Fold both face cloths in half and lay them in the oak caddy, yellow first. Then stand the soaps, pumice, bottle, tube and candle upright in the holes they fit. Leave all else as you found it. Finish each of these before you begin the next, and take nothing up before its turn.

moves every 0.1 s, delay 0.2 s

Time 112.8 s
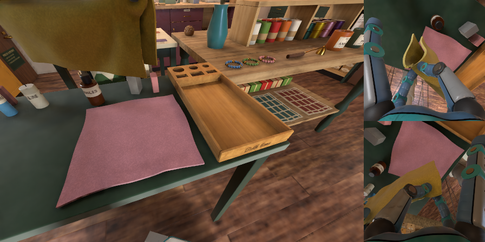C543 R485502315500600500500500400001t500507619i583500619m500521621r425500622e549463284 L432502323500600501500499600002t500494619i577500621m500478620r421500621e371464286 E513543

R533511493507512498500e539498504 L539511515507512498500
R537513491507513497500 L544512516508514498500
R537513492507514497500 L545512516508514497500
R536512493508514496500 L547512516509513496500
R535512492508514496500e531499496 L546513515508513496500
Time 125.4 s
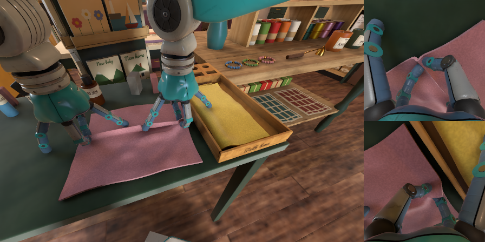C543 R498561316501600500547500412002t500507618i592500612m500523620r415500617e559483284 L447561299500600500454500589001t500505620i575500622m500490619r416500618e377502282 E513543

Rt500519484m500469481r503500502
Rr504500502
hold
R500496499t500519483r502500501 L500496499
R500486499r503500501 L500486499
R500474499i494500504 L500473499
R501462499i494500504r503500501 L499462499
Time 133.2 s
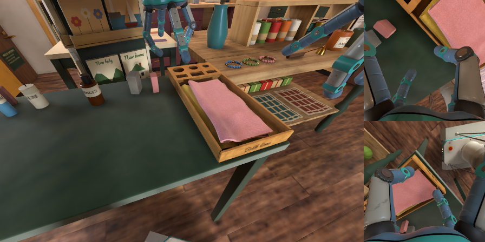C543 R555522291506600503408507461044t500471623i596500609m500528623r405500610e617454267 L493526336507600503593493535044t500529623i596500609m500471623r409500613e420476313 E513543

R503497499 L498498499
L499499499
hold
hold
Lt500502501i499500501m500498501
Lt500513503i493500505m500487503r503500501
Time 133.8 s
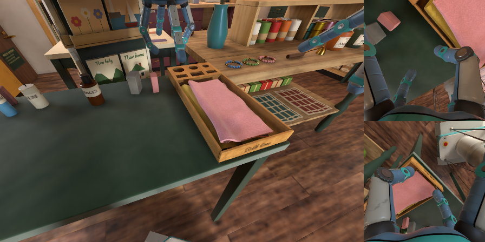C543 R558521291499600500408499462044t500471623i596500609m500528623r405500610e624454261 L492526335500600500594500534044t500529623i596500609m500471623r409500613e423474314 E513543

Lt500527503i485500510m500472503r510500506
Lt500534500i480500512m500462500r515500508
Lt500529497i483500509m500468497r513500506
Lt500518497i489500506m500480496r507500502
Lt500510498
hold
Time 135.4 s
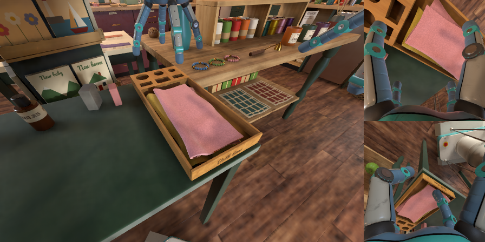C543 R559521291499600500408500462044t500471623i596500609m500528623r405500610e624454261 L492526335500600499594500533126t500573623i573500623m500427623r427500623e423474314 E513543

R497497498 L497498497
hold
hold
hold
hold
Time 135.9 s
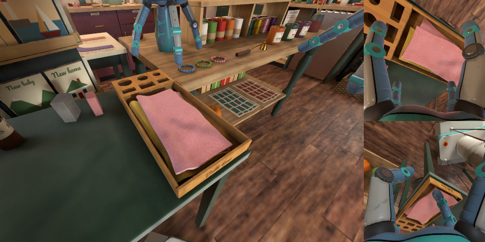C543 R558521290499600500408499462044t500471623i596500609m500528623r405500610e624454261 L492526334500600500594500533126t500573623i573500623m500427623r427500623e423474314 E513543

hold
hold
R500499499
hold
hold
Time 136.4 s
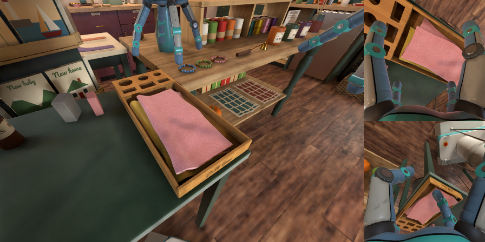C543 R558521291499600500408499462044t500471623i596500609m500528623r405500610e624454261 L492526335500600500594500533126t500573623i573500623m500427623r427500623e423474314 E513543

B500500500 E508499
E531496
E564491
E595487
E612485
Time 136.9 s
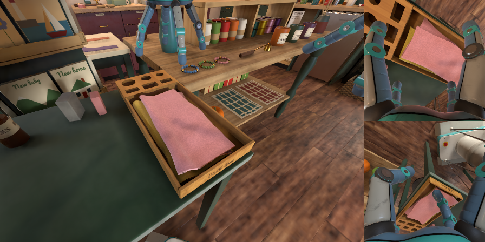C543 R561521288499600500406499466044t500471623i596500609m500528623r405500610e625454256 L496526335500600500595500530126t500573623i573500623m500427623r427500623e426474317 E515543

E612485
E593488
E559492
hold
hold
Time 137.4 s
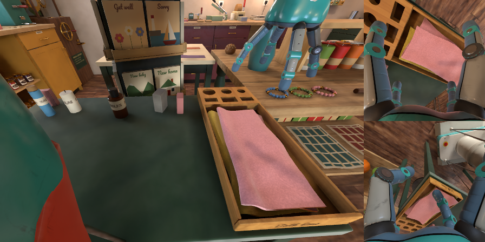C539 R582523249499600500402499519044t500471623i596500609m500528623r405500610e621456188 L551527322500600500597500476126t500573623i573500623m500427623r427500623e482476342 E546539

hold
hold
hold
hold
L495489501t500496500i497500500m500503500r504500500
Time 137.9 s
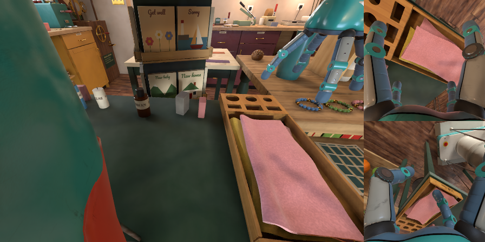C538 R584523240500600500404499529044t500471623i596500609m500528623r405500610e616456176 L560528316500600500594500467126t500573623i573500623m500427623r427500623e493476344 E552538

L489482503500501500500t500488500i488500500m500512500r512500500
L474486508500502500500m500512500r512500500
L459495512500502500500t500490499i490500499m500511499r511500499
L450502516500503500500t500493499i490500499m500511499r511500499
L449505517500503500500t500494500i489500500m500511500r511500500
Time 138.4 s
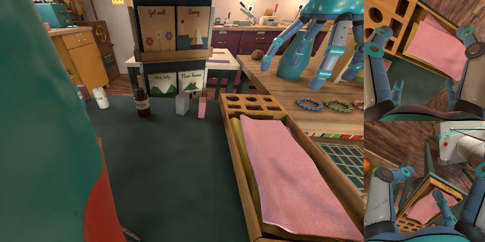C538 R584523240499600500404499529044t500471623i596500609m500528623r405500610e616456176 L555523318500600500594500465112t500563624i563500624m500437624r437500624e488474347 E552538

L449506516500503500500t500495500i488500500m500512500r512500500
L449506516500503500500t500494500i488500500m500513500r513500500
L449506516500503500500t500493500i488500500m500512500r512500500
L449506516500503501500t500492500i488500500m500512500r511500500
L449506516500503501500t500491500i495500500m500505500r505500500
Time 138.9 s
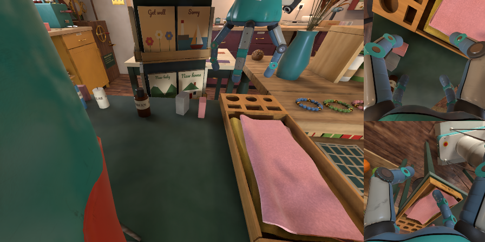C538 R584523240499600500404499529044t500471623i596500609m500528623r405500610e616456176 L527526326500600500592500460086t500553623i547500623m500454623r454500623e461473356 E552538

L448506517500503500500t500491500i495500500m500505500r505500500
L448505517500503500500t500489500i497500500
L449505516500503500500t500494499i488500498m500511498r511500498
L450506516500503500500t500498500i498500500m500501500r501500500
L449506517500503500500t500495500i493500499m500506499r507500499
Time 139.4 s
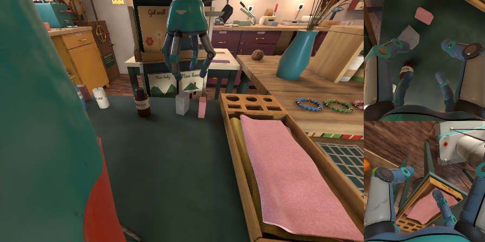C538 R584523240499600500404499529044t500471623i596500609m500528623r405500610e616456176 L499530335500600500589500455062t500540623i537500623m500464623r464500623e429466353 E552538

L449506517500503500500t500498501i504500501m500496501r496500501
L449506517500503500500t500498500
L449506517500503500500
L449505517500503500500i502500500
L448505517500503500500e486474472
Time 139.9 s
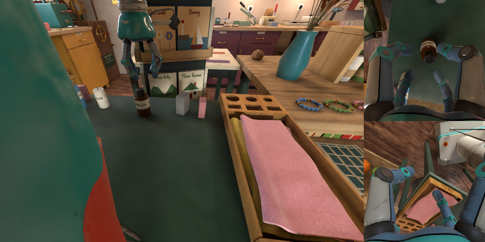C538 R584523240499600500404499529044t500471623i596500609m500528623r405500610e616456176 L471533344500600500586500449054t500535623i533500623m500467623r467500623e406447338 E552538

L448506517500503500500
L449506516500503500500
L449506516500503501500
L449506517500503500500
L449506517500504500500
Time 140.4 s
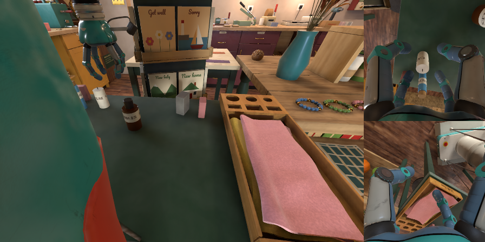C538 R584523240500600500404499529044t500471623i596500609m500528623r405500610e616456176 L442537352501600500583499445055t500534623i535500623m500466623r465500623e399433323 E552538

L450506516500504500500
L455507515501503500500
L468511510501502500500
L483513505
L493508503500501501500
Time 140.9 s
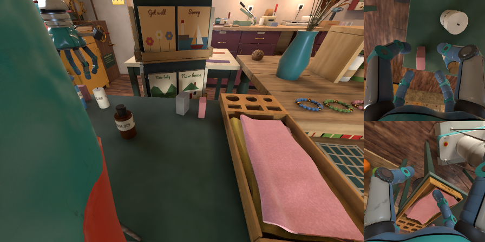C538 R584523240500600500404499529044t500471623i596500609m500528623r405500610e616456176 L415541361501600500580500440055t500534623i535500623m500466623r465500623e397431319 E552538

hold
hold
L500499499
L499500499t500496500i496500500m500504500r504500500
L497503497i494500499m500506499r506500499
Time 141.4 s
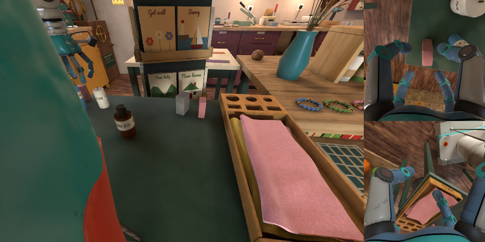C538 R584523240500600500404499529044t500471623i596500609m500528623r405500610e616456176 L411545362500600500579500439055t500534623i535500623m500466623r465500623e397433321 E552538

L495507495500501500500t500487496i481500494m500519494r519500494
L496511496t500497499i495500499m500505499r505500499
L497514498t500489497i485500495m500515495r515500495
L499513499t500505502i507500503m500493503r493500503
L499510499t500505502m500492503
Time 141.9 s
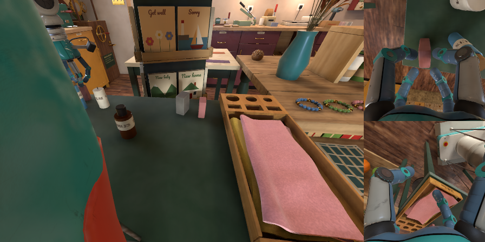C538 R584523240500600500404499529044t500471623i596500609m500528623r405500610e616456176 L409549361500600500579500438035t500526621i523500621m500477621r477500621e397434323 E552538

Lt500507503i511500504m500489504r490500504
L499502500t500503501m500494501r495500501
L500499500i502500500m500498500r498500500
hold
Lm500501500
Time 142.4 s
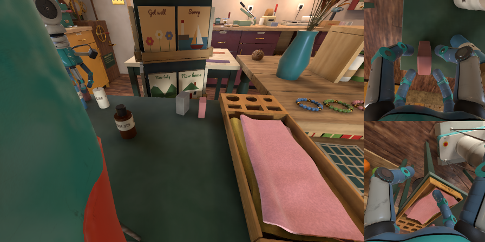C538 R584523240500600500404499529044t500471623i596500609m500528623r405500610e616456176 L409553360500600500579500438047t500530623i530500624m500470623r470500623e398437325 E552538

hold
Lt500495500i495500500m500505500r505500500
Lm500505500
Lt500495500i495500500m500505500r505500500
Lt500495500i495500500m500505500r505500500
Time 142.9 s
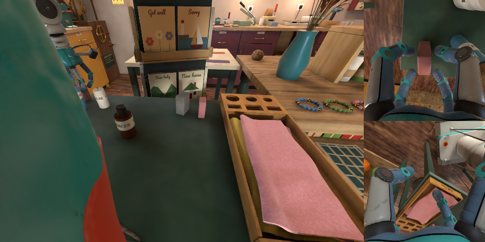C538 R584523240500600500404499529044t500471623i596500609m500528623r405500610e616456176 L409553361500600500579500438042t500528623i528500623m500472623r472500623e398437325 E552538

Lt500495500i495500500m500505500r505500500
Lt500495500i495500500m500505500r505500500
Li495500500m500506500r505500500
Lt500497499i496500499m500504499r504500499
Lt500492496i489500495m500511495r511500495
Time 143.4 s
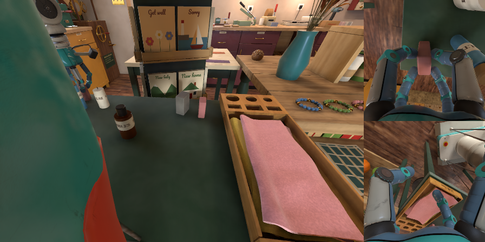C538 R584523240500600500404499529044t500471623i596500609m500528623r405500610e616456176 L409553361500600500579500438030t500522624i522500624m500478624r478500624e398437325 E552538

Lt500487494i482500491m500518491r518500491
L500494500t500486493i480500490m500520489r520500490
L500484500m500519490
L501471500500501499500i482500491r518500491
L504459498
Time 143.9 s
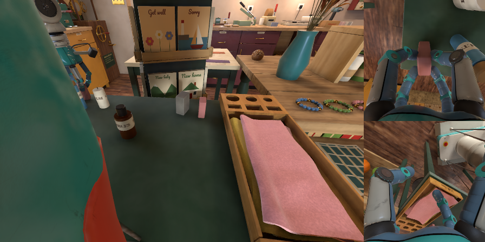C538 R584523240500600500404499529044t500471623i596500609m500528623r405500610e616456176 L409551361500600500579500438026t500520623i520500623m500480623r480500623e398436325 E552538

L515458496e495481475
L529464494500501500500e498486482
L540477492e502492494
L547489491499502500500
L550497490
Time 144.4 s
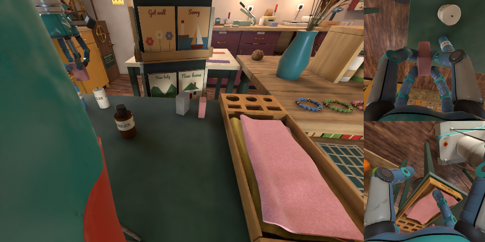C538 R584523240500600500404499529044t500471623i596500609m500528623r405500610e616456176 L418533359500600500578500437026t500520623i520500623m500480623r480500623e396427314 E552538

L551500490500502500500
L551500490500502500500
L550500490500502500500
L550500490500502500500
L551500490500502499500
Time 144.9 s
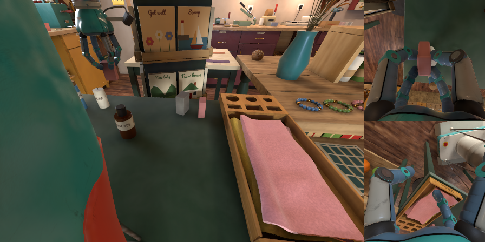C538 R584523240500600500404499529044t500471623i596500609m500528623r405500610e616456176 L446532355500600500575500434026t500520623i520500623m500480623r480500623e400430322 E552538

L551500489
L551499490500502500500
L550499490500502500500
L550500490500502500500
L551500490500502500500e540540528
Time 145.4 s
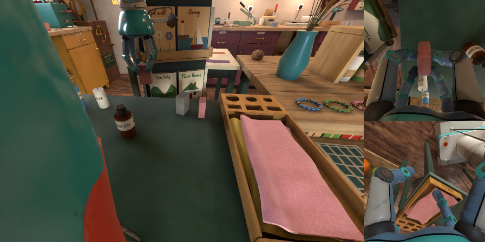C538 R584523240500600500404499529044t500471623i596500609m500528623r405500610e616456176 L474532350500600500573500431026t500520623i520500623m500480623r480500623e407448339 E552538

L551499490500502500500e545533523
L550499490500502500500e548530519
L550499489500502500500
L550499490501502499500
L550501489500502499500
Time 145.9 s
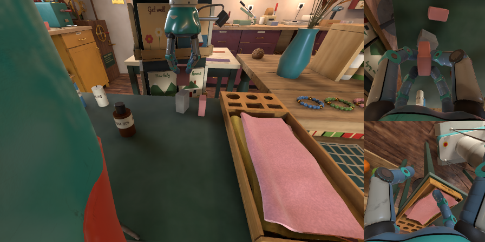C538 R584522240500600500404499529044t500471623i596500609m500528623r405500610e616456176 L502532345500600500570500429026t500520623i520500623m500480623r480500623e428467353 E552538

L551499490500502499500
L550499490500502500500
L549500489500502500500
L550499489
L550499490501502499500
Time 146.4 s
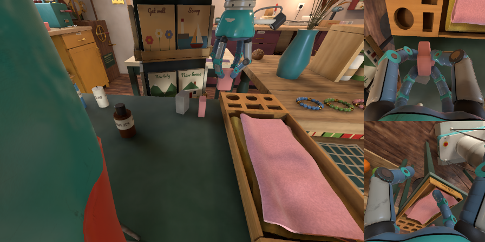C538 R584522240500600500404499529044t500471623i596500609m500528623r405500610e616456176 L530533340500600500568500426026t500520623i520500623m500480623r480500623e457478356 E552538

L549499490501503499500
L546503490
L542507491500501499500
L532511493500501500500
L518515496500501500500
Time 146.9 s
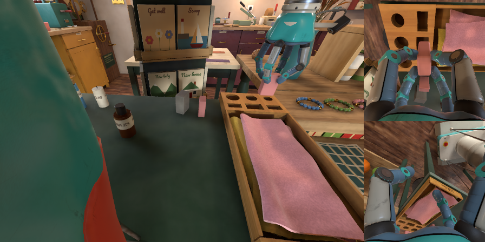C538 R584522240500600500404499529044t500471623i596500609m500528623r405500610e616456176 L557535336500600500565500424026t500520623i520500623m500480623r480500623e484480348 E552538

L508512499
hold
L499500499
hold
hold
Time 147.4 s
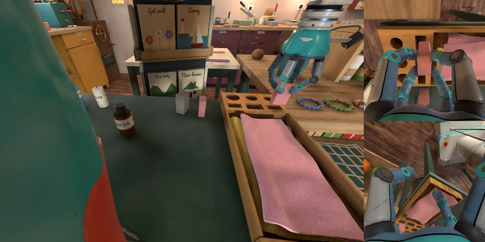C538 R584522240500600500404499529044t500471623i596500609m500528623r405500610e616456176 L565540335500600500564500423026t500520623i520500623m500480623r480500623e493483343 E552538

L500499501
L501500501
L501502501
L501502502500501499500
L500502503
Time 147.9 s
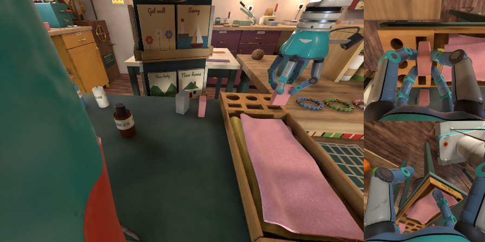C538 R584522240500600500404499529044t500471623i596500609m500528623r405500610e616456176 L565541335500600500564500423026t500520623i520500623m500480623r480500623e493483343 E552538

L500502503
L500503501
L500504500
L499504500
L499504500
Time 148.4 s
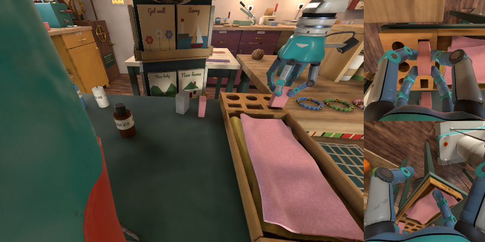C538 R584522240500600500404499529044t500471623i596500609m500528623r405500610e616456176 L566543336501600500564499423026t500520623i520500623m500480623r480500623e493484342 E552538

L500504499
L500504499
L499504500
L499504500i482501491m500518491r518501491
L499504499i482501491r518501491
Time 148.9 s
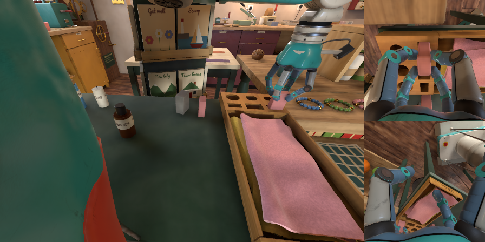C538 R584522240500600500404499529044t500471623i596500609m500528623r405500610e616456176 L566547336501600500564499423026t500520623i520500623m500480623r480500623e494486342 E552538

L499504499i482501491r518501491
L500504499i482501491r518501491
L500504499i482501491r518501491
L499504499i482501491r518501491
L499504500i482501491r518501491
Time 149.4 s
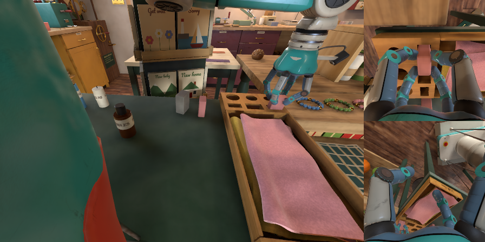C538 R584522240500600500404499529044t500471623i596500609m500528623r405500610e616456176 L566550336501600500564499423026t500520623i520500623m500480623r480500623e494487341 E552538

L499503500i482501491r518501491
L499501500i482501491r518501491
L499498500i482501491r518501491
Li482501491r518501491
Li482501491r518501491
Li482502491r518502491
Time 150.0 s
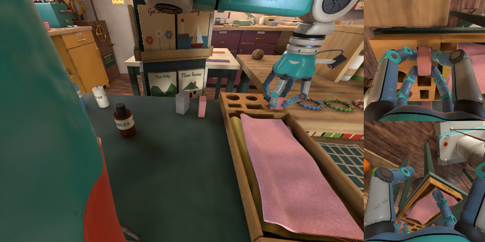C538 R584522240500600500404499529044t500471623i596500609m500528623r405500610e616456176 L566551336501600500564499423026t500519623i520500622m500480623r480500623e494488341 E552538

Li482502491r518502491
Li482502491r518502491
L499499499t500493497i490501496m500510496r510501496
L499500499t500499500i499500500m500501500r501500500
Lt500501500i501500500m500499500r499500500
L499499499t500502500i502500500m500498500r498500500
L498494500t500503500i503500500m500497500r497500500
L496487500t500507500i507500500m500493500r493500500
L489480500t500508500i508500500m500492500r492500500
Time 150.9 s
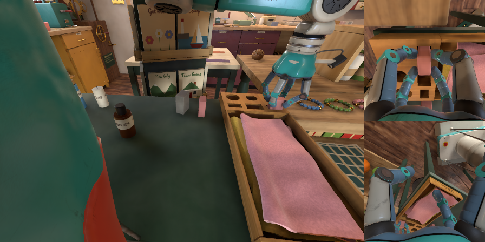C538 R584522240500600500404499529044t500471623i596500609m500528623r405500610e616456176 L566551336501600500564499423031t500522623i522500623m500478623r478500623e494488341 E552538

L476477500t500505500i505500500m500495500r494500500
L464481501500501500500r498500500
L455489502500502500500
L451494502
L451497502500502501500
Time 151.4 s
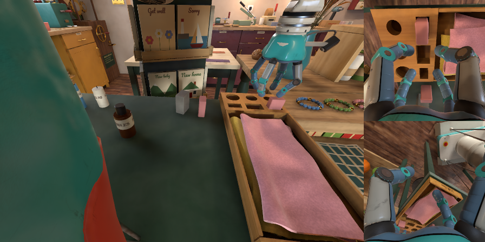C538 R584522240499600500404499529044t500471623i596500609m500528623r405500610e616456176 L554542337502600500563499422045t500529623i529500623m500471623r471500623e484484348 E552538

L451498502
L452498501500501501500
L453499501500501501500
L457501502500502500500
L464504502
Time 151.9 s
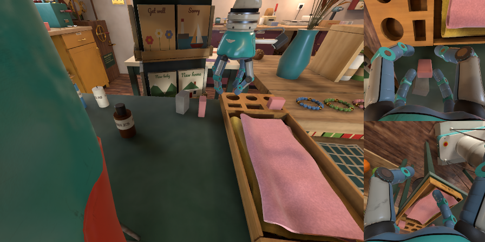C538 R584522240499600500404499529044t500471623i596500609m500528623r405500610e616456176 L527541337501600500561500420045t500529623i529500623m500471623r471500623e459481355 E552538

L476507501
L487507500
L495504500
hold
hold
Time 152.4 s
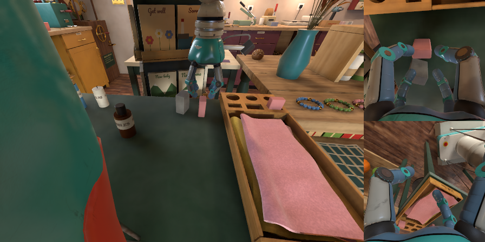C538 R584522240499600500404499529044t500471623i596500609m500528623r405500610e616456176 L513544338501600500559500420045t500529623i529500623m500471623r471500623e444479356 E552538

hold
L500503501500500501500
L500508503
L500512503
L500514501
L500513500
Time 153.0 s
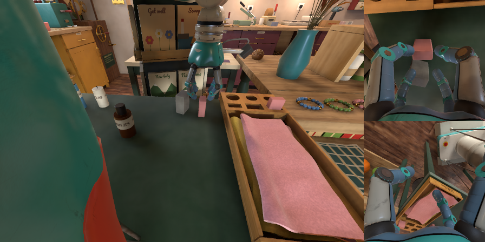C538 R584522240500600500404499529044t500471623i596500609m500528623r405500610e616456176 L513546338500600500559500420045t500529623i529500623m500471623r471500623e444480355 E552538

L500510500
L499505500
hold
hold
hold
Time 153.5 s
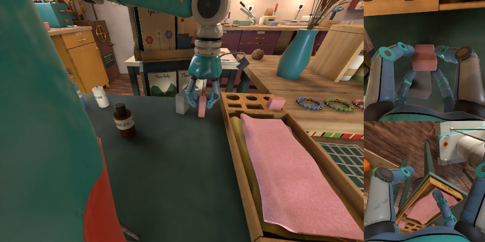C538 R584522240500600500404499529044t500471623i596500609m500528623r405500610e616456176 L513553339500600500559500419045t500529623i529500623m500471623r471500623e445484355 E552538

Lt500495500i495500500m500505500r505500500
hold
Lt500495500i495500500m500505500r505500500
Lt500495500i495500500m500505500r505500500
Lt500495500i495500500m500505500r505500500
Lt500495500i495500500m500505500r505500500
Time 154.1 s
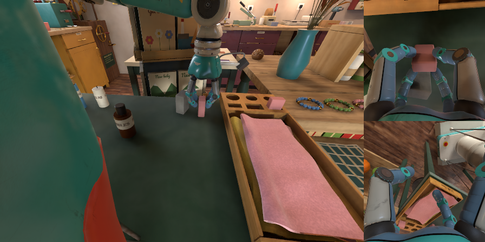C538 R584522240500600500404499529044t500471623i596500609m500528623r405500610e616456176 L513553339500600500559500420036t500525623i525500623m500475623r475500623e445484355 E552538

Lt500500499i497500500m500501500r501500500
Lt500494498i492500497m500508497r508500497
Lt500489495i485500493m500515493r515500493
Lt500485493i480500489m500521489r521500489
L501493499500499500500i481500490m500519490r519500490
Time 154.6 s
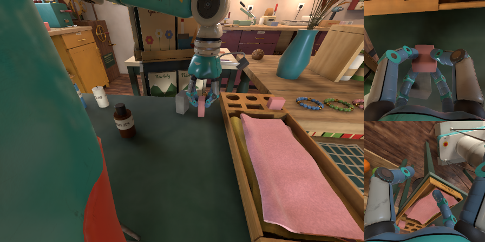C538 R584522240500600500404499529044t500471623i596500609m500528623r405500610e616456176 L513553339500600500559500420029t500521623i521500623m500479623r479500623e445484355 E552538

L502484499500497500500i482500491
L504478499500492500500m500518491r518500491
L506478499500487500500
L508481499500484500500
L509486500500482500500
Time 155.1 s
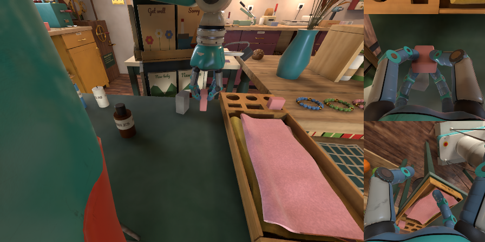C538 R584522240500600500404499529044t500471623i596500609m500528623r405500610e616456176 L515546339500600500566500425026t500520623i520500622m500480622r480500622e445481355 E552538

L509489500500481500500
L509492499500481500500
L509494499500482500500
L509495499500482500500
L510495499500482500500
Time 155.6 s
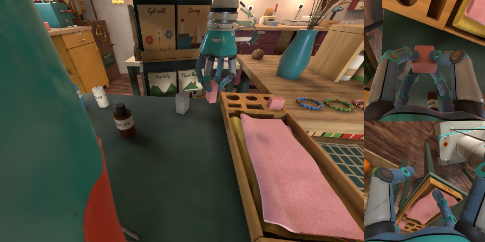C538 R584522240500600500404499529044t500471623i596500609m500528623r405500610e616456176 L520541339500600500588500452026t500520623i520500622m500480622r480500622e450480356 E552538

L509496499500482500500
L509497499500482500500
L509497500500481500500
L509497500500481500500
L509498499500482500500
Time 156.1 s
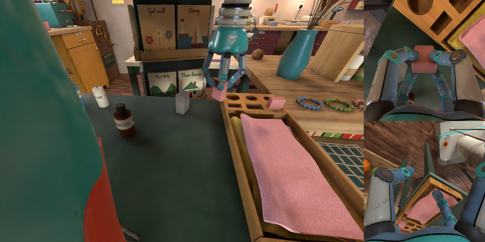C538 R584522240500600500404499529044t500471623i596500609m500528623r405500610e616456176 L525539339499600500599501485026t500520623i520500622m500480622r480500622e455482355 E552538

L509498499501482500500
L509498499501482500500
L509498499500482499500
L509499499500482499500
L509500500500482500500
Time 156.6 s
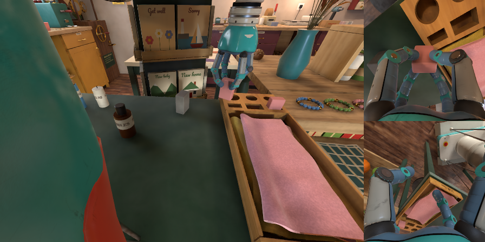C538 R584522240500600500404499529044t500471623i596500609m500528623r405500610e616456176 L531539339499600500598501520026t500520623i520500622m500480622r480500622e460483355 E552538

L509500499500482500500
L508500499500482500500
L508501499500482500500
L507503499500485500500
L505505500501489500500
